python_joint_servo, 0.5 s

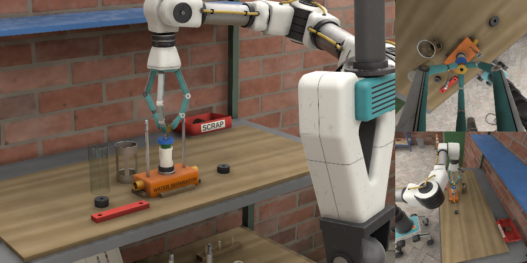R joints 108 35 -89 104 102 -96 -112, 590 -103 179, -1 1 -100, -100 -2 1, 21, tips 0 -16 198, 16 9 199, -15 9 199. Torso joints 287. Base. Camera -491 1066 637, 61 -74 -29, -77 -64 -1
arm.servo_j([1.878, 0.614, -1.545, 1.811, 1.786, -1.672, -1.949])
arm.gripper.move(0.021)
arm.move_thumb(0.000, -0.016, 0.198)
arm.move_index(0.016, 0.009, 0.199)
arm.move_middle(-0.015, 0.009, 0.199)
torso.move(0.287)
base.move(0.000, 0.000, 0.000)

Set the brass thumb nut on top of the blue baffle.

arm.servo_j([1.851, 0.619, -1.556, 1.823, 1.757, -1.651, -1.946])
arm.gripper.move(0.007)
arm.move_thumb(0.000, -0.003, 0.194)
arm.move_index(-0.006, -0.001, 0.191)
arm.move_middle(0.007, -0.001, 0.190)
